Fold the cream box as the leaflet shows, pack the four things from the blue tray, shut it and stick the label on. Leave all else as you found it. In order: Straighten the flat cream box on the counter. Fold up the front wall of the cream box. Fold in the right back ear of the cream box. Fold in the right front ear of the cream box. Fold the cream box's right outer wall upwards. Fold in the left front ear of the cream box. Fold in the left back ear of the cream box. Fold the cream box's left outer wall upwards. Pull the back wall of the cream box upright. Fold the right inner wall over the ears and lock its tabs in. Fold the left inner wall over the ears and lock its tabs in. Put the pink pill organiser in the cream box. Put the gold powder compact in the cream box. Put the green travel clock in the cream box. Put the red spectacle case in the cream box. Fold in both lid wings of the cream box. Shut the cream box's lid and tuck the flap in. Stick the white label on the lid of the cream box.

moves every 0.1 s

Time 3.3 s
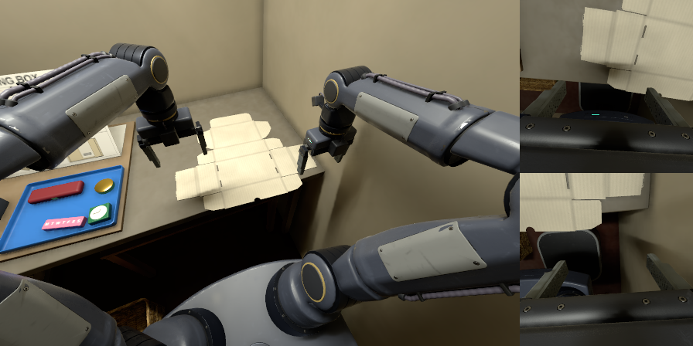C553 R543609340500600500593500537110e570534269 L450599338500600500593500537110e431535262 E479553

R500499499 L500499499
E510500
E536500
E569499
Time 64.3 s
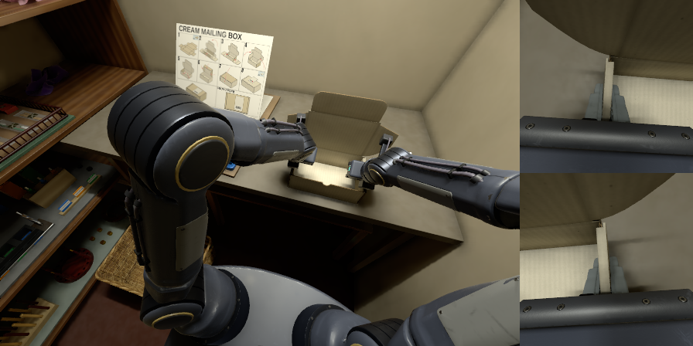C552 R582633351516584552596500471009e579535260 L532629366516584553596500472009e480534287 E516552

L502515498
L502517498
L501516498
L501514499
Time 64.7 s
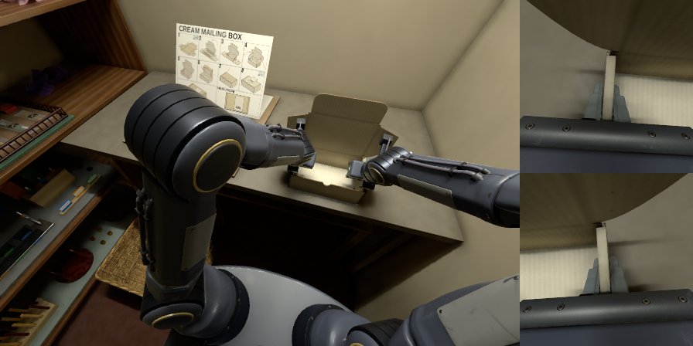C552 R582633351516585551596500471009e579535260 L532633366516583553596500472010e483535288 E516552

L501513499500500500500
L501513499
L501513500
L501514500
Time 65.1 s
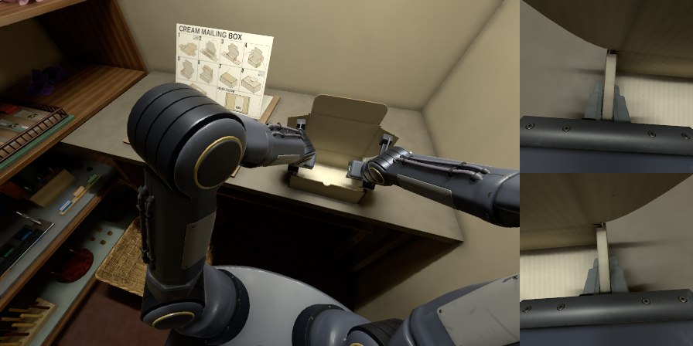C552 R582633351516585551596500471009e579535261 L532633366515584552596500471010e483535289 E516552

hold
hold
hold
hold
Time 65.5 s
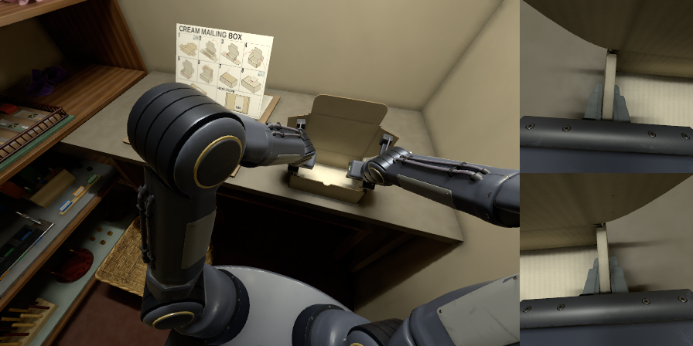C552 R582633351516585551596500471009e579535261 L532633366515584551596500471009e483535290 E516552

hold
R500497503 L501505501
R500496504 L501497502
R501496510 L503496508
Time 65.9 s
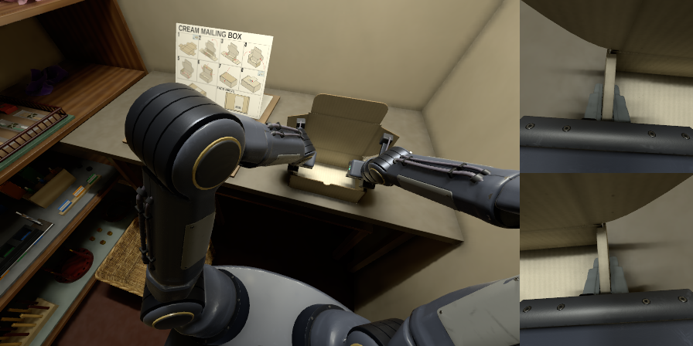C552 R582632352516583553596500471009e579535260 L532632367515584552596500472010e482535288 E516552

R503498516 L506497515
R505499521 L507499520
R506499523 L508499523
R505499521 L507498520
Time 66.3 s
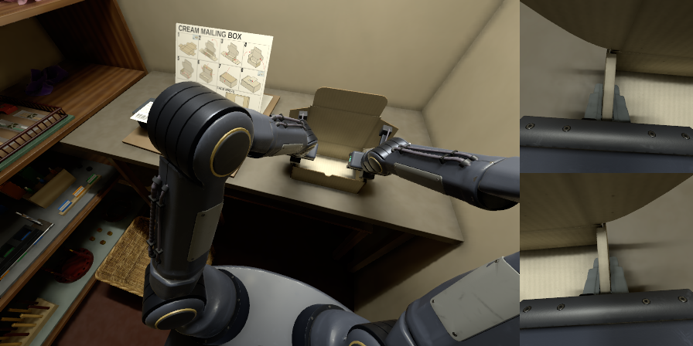C552 R585632361516583553596500471009e579537265 L534633375515584552596500472009e485538294 E516552

R503500515 L505498515
R501499508 L504499508
L502499502
hold
R498500499
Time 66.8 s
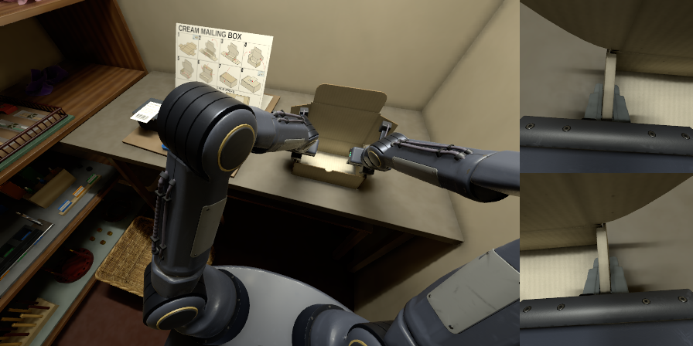C552 R586632364517583554596500471009e579538269 L535632379515583553596500472009e486539297 E516552

R498500499499499500525 L500499499501500499525
R498498499 L500497499
R498493498 L500492498
R496473491 L498472492501501500500
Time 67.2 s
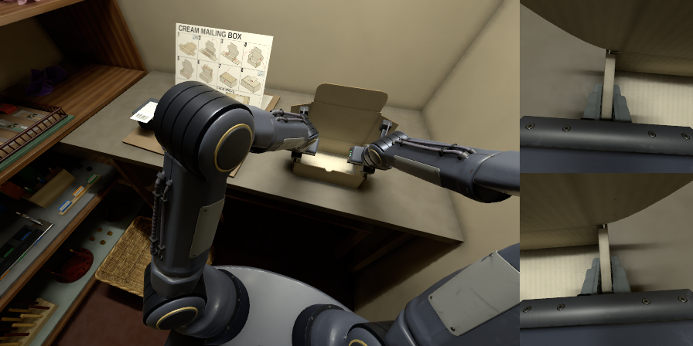C552 R585630363516583553596499472020e579538268 L535630378516583553596500472019e485539296 E516552

R496454484499497500500 L494454485500503500500
R503451480495489500500 L487451485497511502500
R510458482491480500500 L481457491494520505500
R516465485488471499500 L477465497491528507500
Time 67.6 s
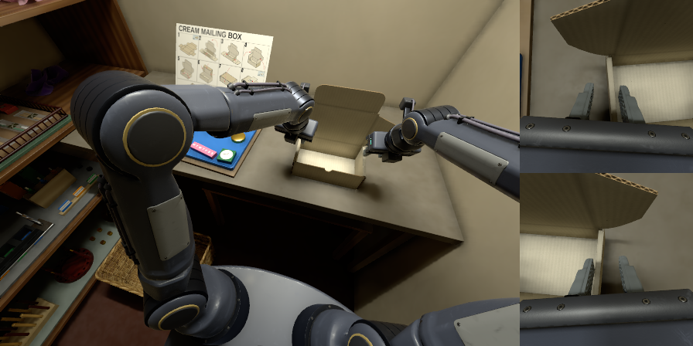C552 R588610356506587548600497493034e585535254 L530610373522587544587502451034e468534293 E516552

R519471485486466499500 L474471499489533509500
R522475487486464499500 L470476501489535509500
R524477491486460498500 L463477501489538510500
R524480500487456497500 L456482501490538510500
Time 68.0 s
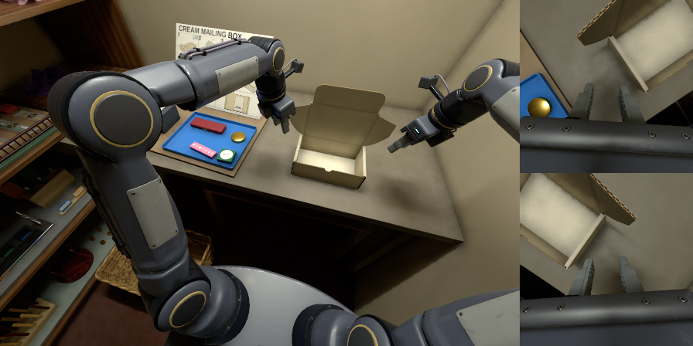C552 R598599352486595526587499549034e590538257 L515599373525596515549501413034e456536300 E516552

R523487512490455496500 L451492502493534509500
R520494520494458496500 L450501503497528508500e490504505
R515499524497465496500 L454505502500521507500
R513501526499468496500 L456507501501518506500
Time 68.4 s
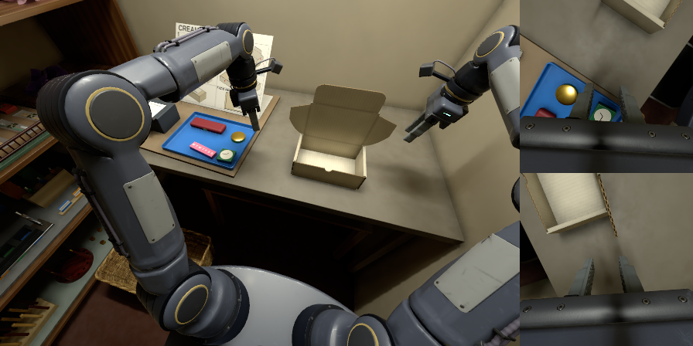C552 R606596361481598509545501589034e596550278 L495599374518598503512501401034e451537302 E516552

R509502523499474497500 L453509503501519506500
R504502511499487498500 L445510504501522506500
R500500502500496499500 L438512504501524507500
R500499499 L434514503501526508500
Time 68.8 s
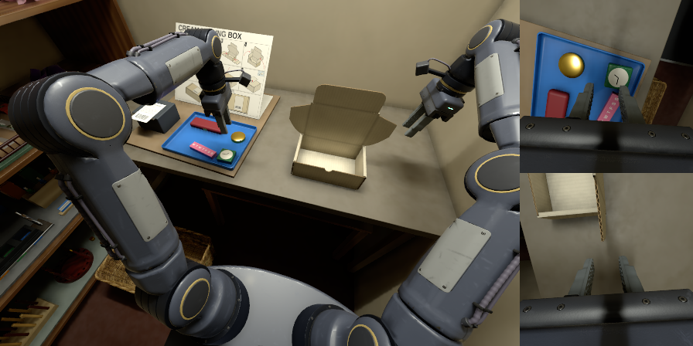C552 R608596365482598504528501596034e595559291 L471604376509600500479502402034e444538301 E516552

L435519504501526508500
L440524505501524507500
L454523503501519505500
L476513501501510503500
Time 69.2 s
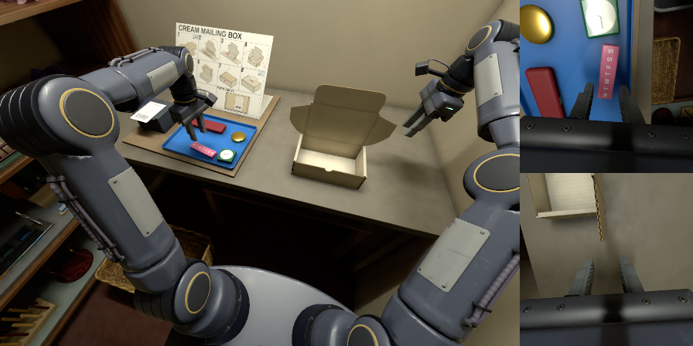C552 R608596365482598504528501596034e595559291 L448614378501600499449500414034e439539302 E516552

hold
hold
hold
L500499499
L500500499500500500504
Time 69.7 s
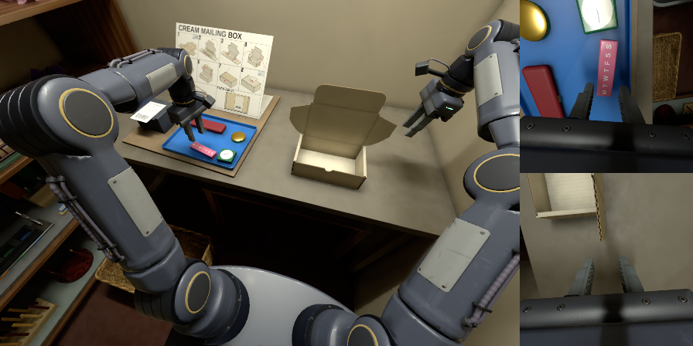C552 R608596365482598504528501596034e595559291 L448614378500600500449500414034e438539302 E516552

L503510498
L506524496
L506529495500499500500
L504526496
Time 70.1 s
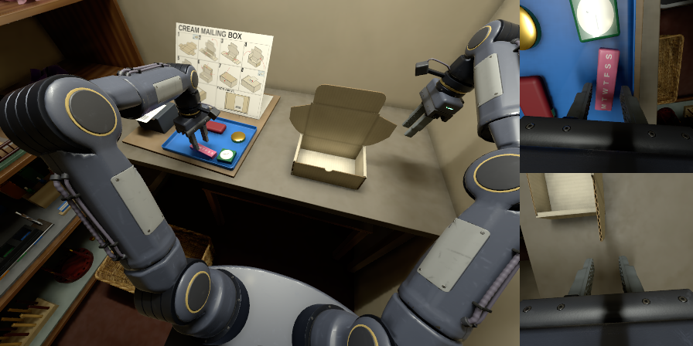C552 R608596365482598504528501596034e595559291 L450624377500600500449500414038e438540303 E516552

L502522498
L500519499
L500512499501500500500
hold
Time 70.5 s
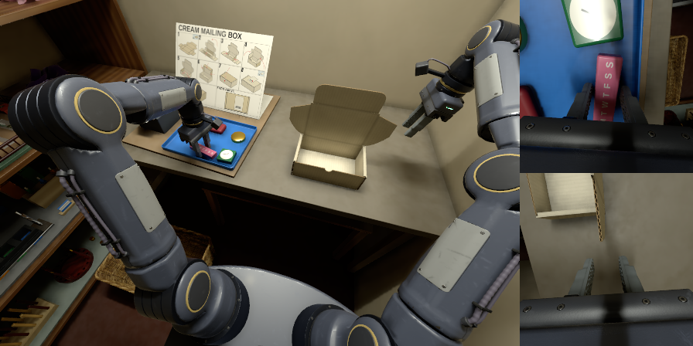C552 R608596365482598504528501596034e595559291 L450631377500600500450500414038e439541305 E516552

hold
hold
L500499499500500500496
hold
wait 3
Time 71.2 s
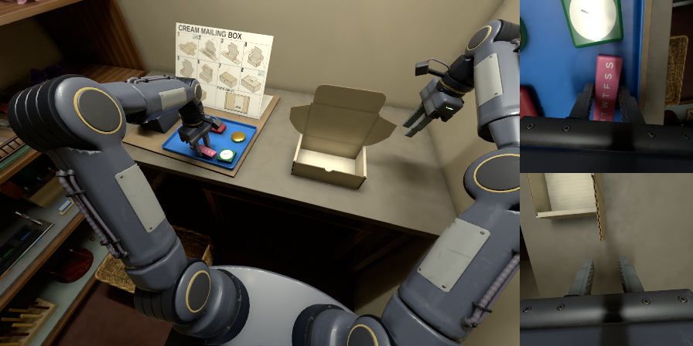C552 R608596365482598504528501596034e595559291 L450631377500600500450500414034e439541305 E516552

L500499499500500500496
hold
L500499499500500500496
hold
L499500499500500500496
L500499499
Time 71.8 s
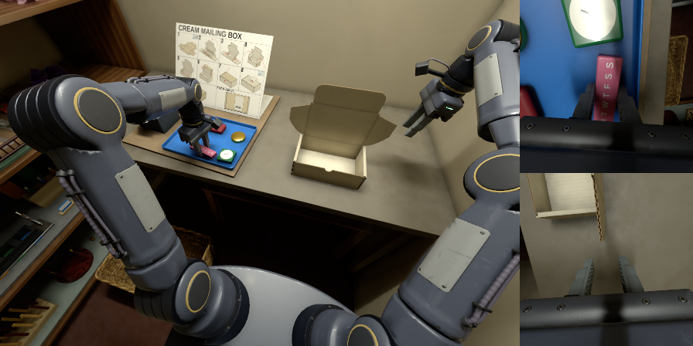C552 R608596365482598504528501596034e595559291 L450631377500600500450500414029e439541305 E516552

L500488499
L502473499500500500505
L512469496500499500500
L525475491500497500500
